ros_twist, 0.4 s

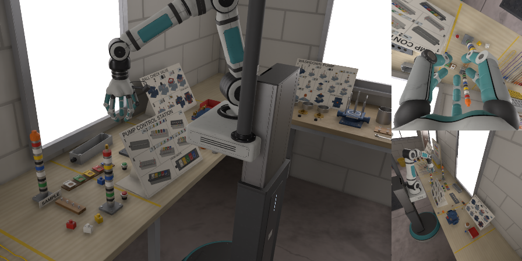R 383 323 1159, 0 1 -100, 53 85 1, 41, tips 0 -28 146, 27 -8 146, 17 23 147, -16 23 146, -28 -9 147. Base. Camera -506 1332 1744, 44 -79 -43, -86 -51 4

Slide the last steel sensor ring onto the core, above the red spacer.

twist: {linear: {x: -0.007, y: -0.234, z: -0.003}, angular: {x: 0.00, y: 0.00, z: 0.00}}
gripper: {position: 0.041}
thumb: {thumb_x: 0.000, thumb_y: 0.000, thumb_z: 0.000}
index: {index_x: 0.000, index_y: 0.000, index_z: 0.000}
middle: {middle_x: 0.000, middle_y: 0.000, middle_z: 0.000}
ring: {ring_x: 0.000, ring_y: 0.000, ring_z: 0.000}
little: {little_x: 0.000, little_y: 0.000, little_z: 0.000}
cmd_vel: {linear: {x: 0.000, y: 0.000}, angular: {z: 0.000}}
